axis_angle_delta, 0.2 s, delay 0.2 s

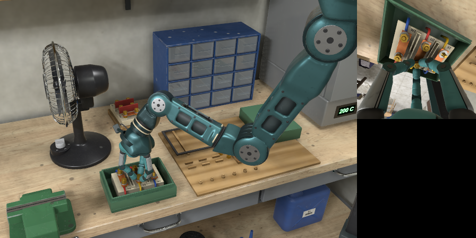R 492 153 76, 0 0 -100, -64 -77 0, 13, tips 0 -13 153, 13 7 152, -15 8 153. Base. Camera -112 836 833, 48 -70 -53, -82 -57 2

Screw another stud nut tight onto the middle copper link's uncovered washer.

position: 0.1 0.1 -0.1; rotation: 0.00 -0.01 1.00 55.5; gripper: 1.4; thumb: 0.0 -0.2 0.0; index: 0.2 0.2 0.1; middle: 0.2 -0.1 0.0
base: 0.0 0.0 0.0
